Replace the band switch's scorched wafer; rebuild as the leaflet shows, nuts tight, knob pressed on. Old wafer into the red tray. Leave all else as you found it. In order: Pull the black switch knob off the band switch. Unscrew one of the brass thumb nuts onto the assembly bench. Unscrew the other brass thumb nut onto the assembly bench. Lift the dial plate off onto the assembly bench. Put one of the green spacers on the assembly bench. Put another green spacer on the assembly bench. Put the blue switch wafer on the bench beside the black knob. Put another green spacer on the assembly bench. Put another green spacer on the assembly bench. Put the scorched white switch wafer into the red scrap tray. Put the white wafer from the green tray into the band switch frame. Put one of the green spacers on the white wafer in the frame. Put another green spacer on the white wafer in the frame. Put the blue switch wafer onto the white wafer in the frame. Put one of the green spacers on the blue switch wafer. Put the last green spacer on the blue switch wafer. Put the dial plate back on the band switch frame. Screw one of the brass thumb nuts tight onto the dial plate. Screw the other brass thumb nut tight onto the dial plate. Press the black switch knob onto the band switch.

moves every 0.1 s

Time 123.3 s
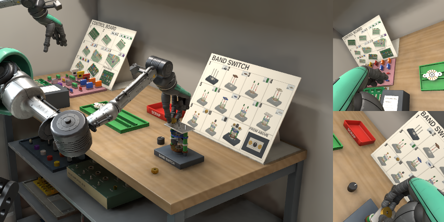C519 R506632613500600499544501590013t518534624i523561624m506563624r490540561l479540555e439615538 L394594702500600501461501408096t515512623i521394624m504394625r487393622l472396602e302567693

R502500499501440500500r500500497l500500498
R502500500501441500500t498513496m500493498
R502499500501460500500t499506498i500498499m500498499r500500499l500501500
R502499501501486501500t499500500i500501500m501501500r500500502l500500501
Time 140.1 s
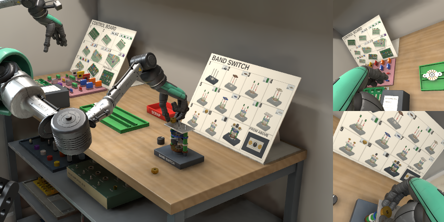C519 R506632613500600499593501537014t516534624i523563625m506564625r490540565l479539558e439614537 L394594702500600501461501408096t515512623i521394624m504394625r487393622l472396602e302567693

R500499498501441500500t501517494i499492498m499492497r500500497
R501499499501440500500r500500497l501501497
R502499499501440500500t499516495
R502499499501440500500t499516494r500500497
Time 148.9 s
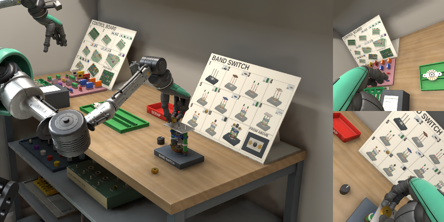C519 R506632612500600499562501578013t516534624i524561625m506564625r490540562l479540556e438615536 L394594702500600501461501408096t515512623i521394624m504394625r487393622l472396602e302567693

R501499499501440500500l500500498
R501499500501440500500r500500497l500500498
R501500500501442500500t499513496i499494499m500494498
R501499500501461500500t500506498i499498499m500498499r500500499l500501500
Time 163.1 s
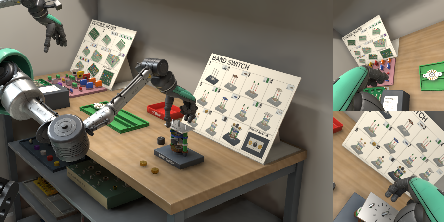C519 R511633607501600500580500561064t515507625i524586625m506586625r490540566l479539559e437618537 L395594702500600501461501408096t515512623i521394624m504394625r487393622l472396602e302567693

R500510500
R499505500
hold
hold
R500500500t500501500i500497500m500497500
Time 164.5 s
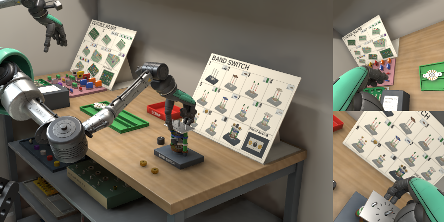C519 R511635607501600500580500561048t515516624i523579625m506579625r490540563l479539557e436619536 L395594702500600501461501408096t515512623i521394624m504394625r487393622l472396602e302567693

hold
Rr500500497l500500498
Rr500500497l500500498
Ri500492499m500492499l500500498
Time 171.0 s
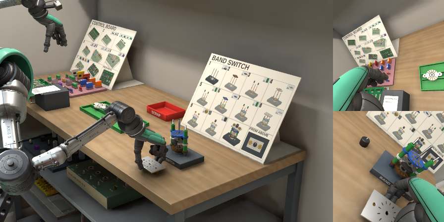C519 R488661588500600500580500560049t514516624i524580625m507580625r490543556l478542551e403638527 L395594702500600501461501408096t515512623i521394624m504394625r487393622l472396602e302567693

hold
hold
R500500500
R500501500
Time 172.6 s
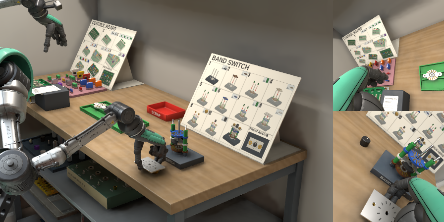C519 R488661588500600500580500560049t515515624i524580625m506580625r490543556l478542551e403638527 L395594702500600501461501408096t515512623i521394624m504394625r487393622l472396602e302567693

Rt500501500i500499500m500499500
Rt500499500i500501500m500501500
Rt500499500i500502500m500502500
Rt500498500i500502500m500502500
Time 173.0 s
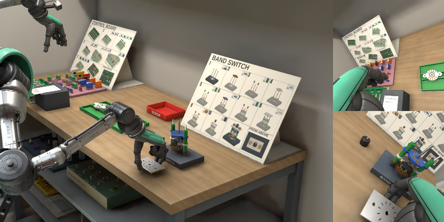C519 R488661587500600500580500560053t515513624i524582625m506582625r490543556l478542551e403638527 L394594702500600501461501408096t515512623i521394624m504394625r487393622l472396602e302567693

Rt500498500i500503500m500503500
Rt500498500
Rt500497500i500501500m500501500r500499504l500499503
R500495500t500495500i500503500m500503500
R500487500t500496500r500498507l501498506
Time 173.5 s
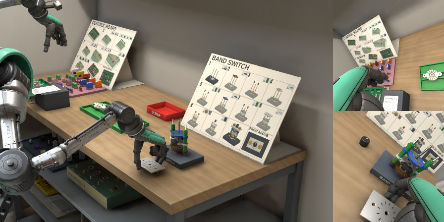C519 R488660587500600500580500560061t515509624i524585625m506585625r490542559l478541553e403638527 L395594702500600501461501408096t515512623i521394624m504394625r487393622l472396602e302567693

R500477500t500507500i500494500m500495500r500498508l501498507
R500469500500499500500t500513500i500487500m500488500
R500461500t500513500
R501453500500498500500t500511500i500488500m500488500
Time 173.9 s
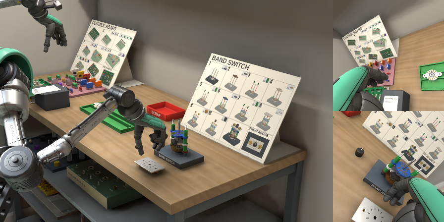C519 R488648587500600500579500561041t515519624i524575625m506576625r490540566l479539560e408636527 L395594702500600501461501408096t515512623i521394624m504394625r487393622l472396602e302567693

R508450504500497500500t500509500i499490500m500489500
R520454509500495501500t500508500i500495500m500496500
R533463515500493501500t500503500i500496500m500495500
R544475520500492500500i500499500m500500501
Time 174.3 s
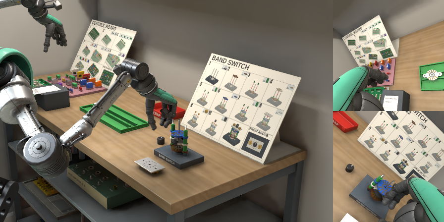C519 R496629591500600500575500566024t515528624i524566625m506567625r490540566l479539560e424628530 L394594702500600501461501408096t515512623i521394624m504394625r487393622l472396602e302567693

R546484521500493500500t500502499i499497499m500497499r500500499l500500499
R543488519500494499500t500501500i500499500m500499500l500500499e534472517
R534494515500495499500t500503499i500499500m500498499e524479514
R521503509t500507498i500497499m500496499r500501498l500500499
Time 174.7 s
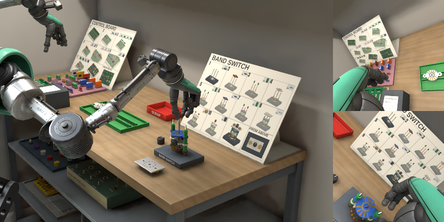C519 R514624599499600500568501574020t515530624i524564625m506565625r490540566l479539559e439617538 L395594702500600501461501408096t515512623i521394624m504394625r487393622l472396602e302567693

R510508504500499499500t500500501i500500501m500500501r500500501l500500501
Rt500501500i500499500m500499500r500500501l500500501
Rt500505499i500497499m500497499r500500498l500500499
Rt500498500i500501500m500501500r499500500l501500500
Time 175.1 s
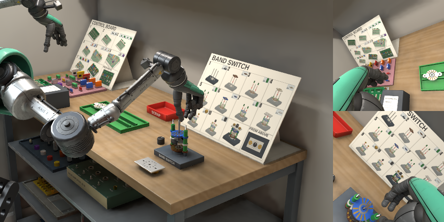C519 R515626600500600500567500574013t515534623i524562624m506562624r490540565l478539559e440617539 L395594702500600501461501408096t515512623i521394624m504394625r487393622l472396602e302567693

Rr500500501
R501504500r500500502l500500501
R502511501
R502518501
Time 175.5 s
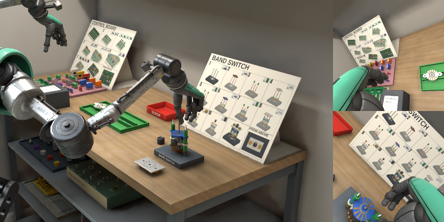C519 R516629600500600500567500574020t515529624i524565625m506564625r490540566l478539560e439617539 L394594702500600501461501408096t515512623i521394624m504394625r487393622l472396602e302567693

R501524501
R500525500t500504500i500495500m500495500
R500519500
R500511500i500494500m500495500
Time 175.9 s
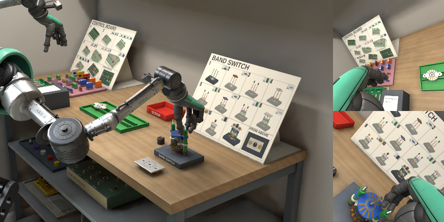C519 R516638600500600500568500574013t515532624i524560626m506560625r490540566l478539560e437620537 L395594702500600501461501408096t515512623i521394624m504394625r487393622l472396602e302567693

Rt500503500i500494500m500495500
Rt500503500i500494500m500495500
Ri500494500m500495500
Rt500498500i500494500m500497500
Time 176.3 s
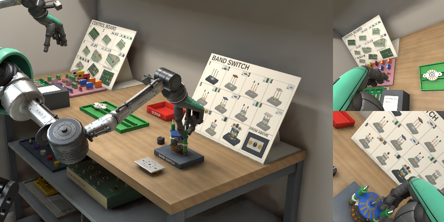C519 R516639600500600500567500574006t515534624i524554626m506556626r490540566l478539560e437620537 L395594702500600501461501408096t515512623i521394624m504394625r487393622l472396602e302567693

Rt500503499i499498499m500498499r500500499
Rt500508498i499497498m500497498r500500497l501500498
Rt501511497i499498497
Ri500498498m500495498r500500497l501501497
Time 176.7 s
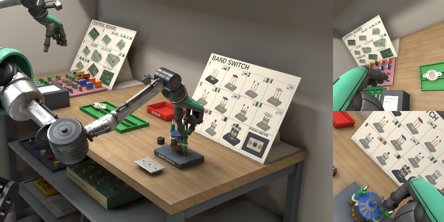C519 R516639601500600500567500574004t515535624i523552626m507556625r490540564l479539558e437620537 L395594702500600501461501408096t515512623i521394624m504394625r487393622l472396602e302567693

R500496499r500500497
R500488499t500508498r500500497l501500498
R500480500r500500497l500500498
R500475501e506490502
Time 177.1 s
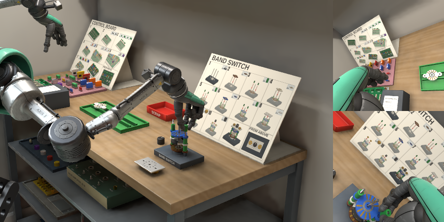C519 R516633600500600500568500574004t516535624i524552625m507556626r490540560l479540555e438619538 L395594702500600501461501408096t515512623i521394624m504394625r487393622l472396602e302567693

R501475499t500508498r500500497l500500498
R502476495500501500500
R505485487500504500500r500501498l500501498
R510500474500507500500
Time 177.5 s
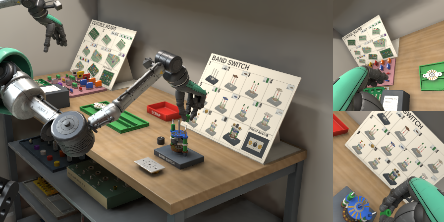C519 R518625597500600500570500571004t516535624i524552625m507556626r490540558l479540553e440616539 L394594702500600501461501408096t515512623i521394624m504394625r487393622l472396602e302567693

R513519465500509500500
R513536465500510500500m499494497r499501499l500501499
R510547474500508500500e483514490
R505553487500505500500e483514491
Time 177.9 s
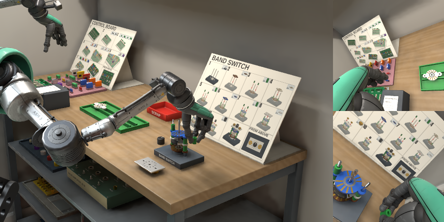C519 R522638585500600500578500563004t516535624i524552625m506555625r490541557l478541552e434621536 L395594702500600501461501408096t515512623i521394624m504394625r487393622l472396602e302567693

R501552496500503500500r500502499
R499545500t500509497l500500499
R499534501t500511497m500493497
R500524500t500509497m500494497
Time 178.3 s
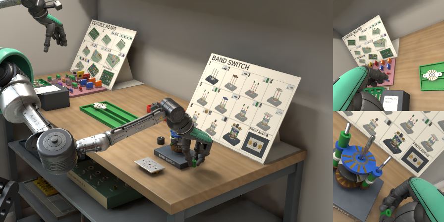C519 R523659584500600500579500561003t516536624i524552625m506555625r490543556l478542551e430627534 L395594702500600501461501408096t515512623i521394624m504394625r487393622l472396602e302567693

R500514500t500508498
R499506500i499497499
hold
Rm499494498
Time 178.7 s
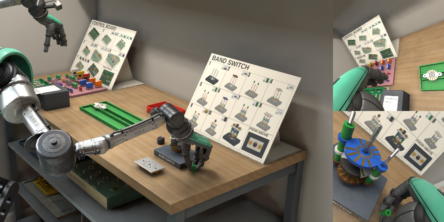C519 R523661584500600500579500561004t516535624i524553625m507555625r490543556l478542551e429628534 L395594702500600501461501408096t515512623i521394624m504394625r487393622l472396602e302567693

hold
hold
hold
R500500500
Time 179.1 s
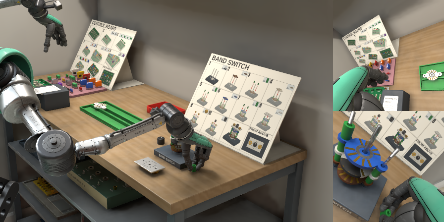C519 R523661584500600500579500561004t516535624i524553625m506555626r490543556l478542551e429628534 L395594702500600501461501408096t515512623i521394624m504394625r487393622l472396602e302567693

R500501500
R500502500
R500502500500501500500
hold
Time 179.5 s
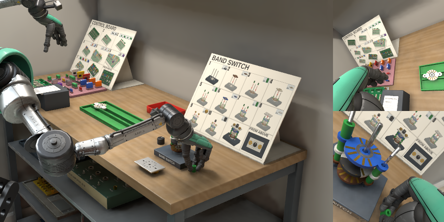C519 R523662584500600500580500561003t516535624i524553625m506555626r490543556l478542551e429628534 L395594702500600501461501408096t515512623i521394624m504394625r487393622l472396602e302567693

R500500500500500500500
hold
hold
Rt499508497i499497499
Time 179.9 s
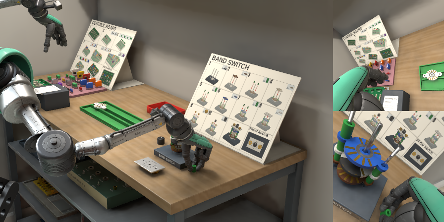C519 R523662584500600500580500561003t516535624i524553625m506555626r490543556l478542551e429628534 L395594702500600501461501408096t515512623i521394624m504394625r487393622l472396602e302567693

hold
hold
Rt499506498i499498499m500496498
Rt500502500i500499500m500499500
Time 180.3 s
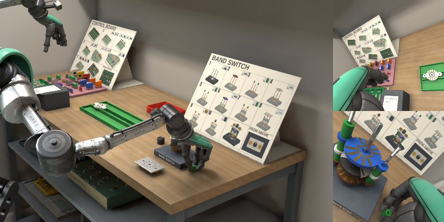C519 R523662584500600500580500561004t516535624i524553625m506555626r490543556l478542551e429628534 L395594702500600501461501408096t515512623i521394624m504394625r487393622l472396602e302567693

R500499499t500499500i500501500m500501500
Rt500499500i500501500m500501500
Rt500498500i500502500m500502500
Rt500498500i500503500m500502500
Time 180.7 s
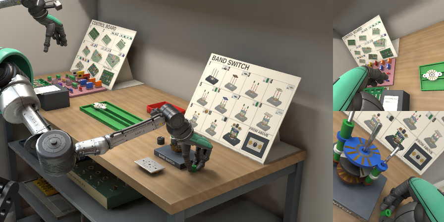C519 R523662584500600500580500561008t516533624i524555626m506557626r490543556l478542551e429628534 L395594702500600501461501408096t515512623i521394624m504394625r487393622l472396602e302567693

Rt500496500i500504500m500504500
Rt500497500i500505500m500505500r500499501l500499501
Rt500499500i500505500r500500503
Rt500502500m500502499r500498506l501498505
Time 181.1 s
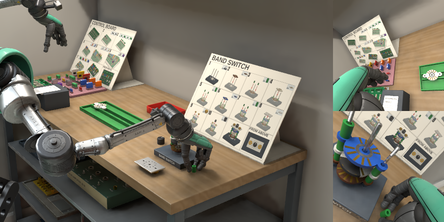C519 R523662584500600500580500561015t515530624i524560626m506561626r490543557l478541552e429628534 L395594702500600501461501408096t515512623i521394624m504394625r487393622l472396602e302567693

R499498500t499500500i500504500m500502499r500499503l501499504
R499490500t500498500i500504500m500503500r500497504
R500479500r500499505l501499503
R500468501
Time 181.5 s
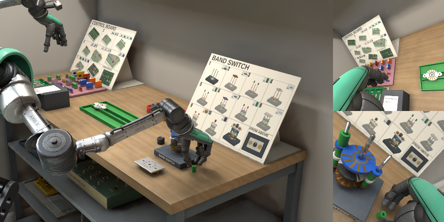C519 R523656584500600500580500560020t515529624i524565625m506564626r490540564l479539557e429627534 L395594702500600501461501408096t515512623i521394624m504394625r487393622l472396602e302567693

R500461501500499500500r500500502l501499503
R499451501500498500500r500500501
R498445504500497500500l500500501
R492448515499496500500l500501501
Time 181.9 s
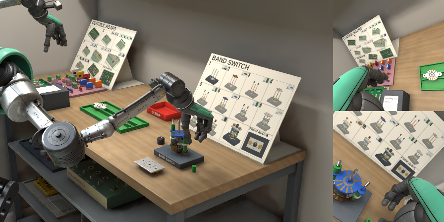C519 R522635585500600501578499563021t515529624i524565626m506565626r490540566l479538559e434622536 L395594702500600501461501408096t515512623i521394624m504394625r487393622l472396602e302567693

R484457528499495500500e513484505
R477471541500493500500e510487504
R473484548500493500500
R473493547500493501500
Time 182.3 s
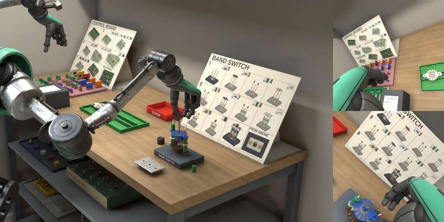C519 R514625600501600500572500569021t515529624i524565626m506565626r490540566l479539560e438617538 L394594702500600501461501408096t515512623i521394624m504394625r487393622l472396602e302567693

R477496541500494501500
R484503528500496501500
R491508515501498500500
R496507505501499500500
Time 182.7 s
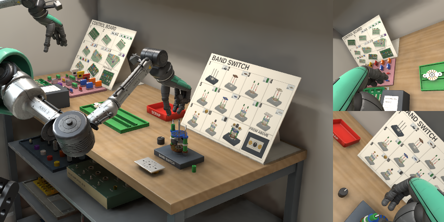C519 R506626613500600500568500573021t515529624i524565626m506565626r490540566l479539560e440616539 L395594702500600501461501408096t515512623i521394624m504394625r487393622l472396602e302567693

hold
hold
hold
hold
R501507500
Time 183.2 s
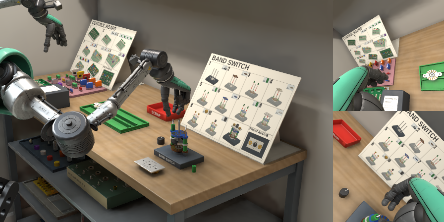C519 R506627613500600500568500574021t515529624i524565626m506565626r490540566l479539560e440617539 L395594702500600501461501408096t515512623i521394624m504394625r487393622l472396602e302567693

R501515500
R501522500
R500524500t500502500i500497500m500496500
R499520500t500505500i500494500m500494500
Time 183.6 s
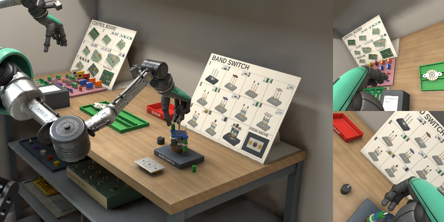C519 R507636613500600500568500574019t515530624i524564626m506563626r490540566l479539560e438619538 L395594702500600501461501408096t515512623i521394624m504394625r487393622l472396602e302567693

R499514500e496501496
R500507500t499504500i500494500m500494500
Rt499504500i500494500m500494500
Rt500504500i500494500m500494500
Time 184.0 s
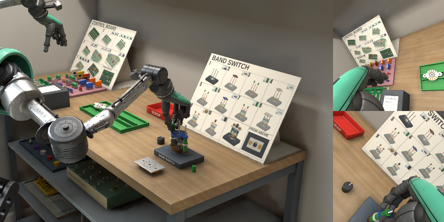C519 R507638613500600500568500574007t515534625i524556626m506556626r490540566l479539560e437619537 L394594702500600501461501408096t515512623i521394624m504394625r487393622l472396602e302567693

Rt500499500i500494500m500499499
Rt500503499i499498499m500497498
Rt500508497i499498498m500496497r500500498l500500498
Rt501512497i499498498m500495498r500500497
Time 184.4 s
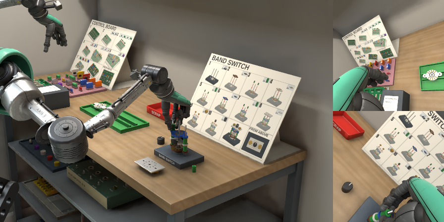C519 R507638613500600500568500574005t515535624i524553625m506555625r490540565l479539559e437619537 L395594702500600501461501408096t515512623i521394624m504394625r487393622l472396602e302567693

Rt500509498l501500497
R500498500t500507498r500500497
R500492500r500500497l501501498
R500484500l500500498
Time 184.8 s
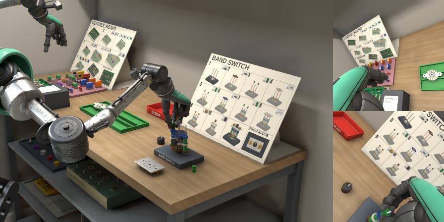C519 R507636613500600500568500574004t516535624i524553625m506555626r490540561l479540556e437619537 L395594702500600501461501408096t515512623i521394624m504394625r487393622l472396602e302567693

R500478500r500500497l500500498
R500475500
R500475499r500501497l500501498
R500478495
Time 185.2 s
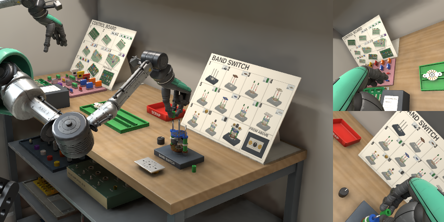C519 R507626613500600500568500574004t516535624i524553625m506555626r490540559l479540553e440617539 L395594702500600501461501408096t515512623i521394624m504394625r487393622l472396602e302567693

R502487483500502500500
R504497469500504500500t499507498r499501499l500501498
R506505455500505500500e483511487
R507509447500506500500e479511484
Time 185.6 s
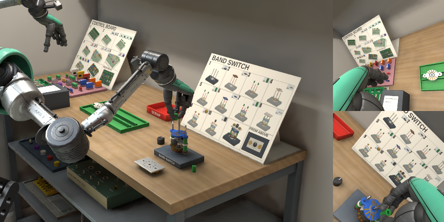C519 R509626599500600501572499570004t515535624i524553625m506555626r490541557l478541552e436620537 L395594702500600501461501408096t515512623i521394624m504394625r487393622l472396602e302567693

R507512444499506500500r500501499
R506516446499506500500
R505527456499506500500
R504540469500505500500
